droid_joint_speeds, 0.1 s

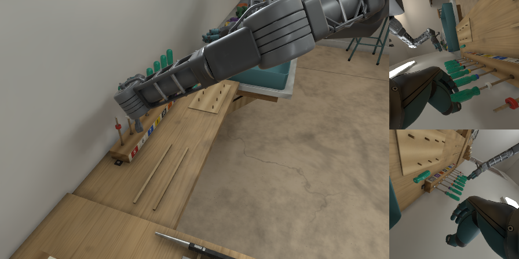R joints 43 97 -122 138 -84 -70 53, 302 -372 207, 84 -52 -17, 52 85 1, 37, tips 15 21 125, 23 73 125, 6 73 125, -10 41 66. L joints 88 32 -126 65 17 51 -14, 655 92 221, 66 -63 -40, 70 72 2, 21, tips 15 -28 124, 24 -64 125, 6 -63 125, -10 -43 55. Torso joints 617. Base. Camera 532 822 667, -11 -75 -65, -99 14 0

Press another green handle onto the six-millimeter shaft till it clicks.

[0.00, 0.00, 0.00, 0.00, 0.00, 0.00, 0.00, 0.62, 0.000, 0.000, 0.000, 0.000, 0.000, 0.000, 0.000, 0.000, 0.000, 0.000, 0.000, 0.000, -0.12, -0.05, 0.03, -0.12, 0.00, 0.03, -0.06, 0.94, 0.010, -0.090, -0.040, -0.010, 0.050, -0.020, 0.000, 0.050, -0.020, 0.000, 0.000, 0.000, 0.000, 0.000, 0.000, 0.00]
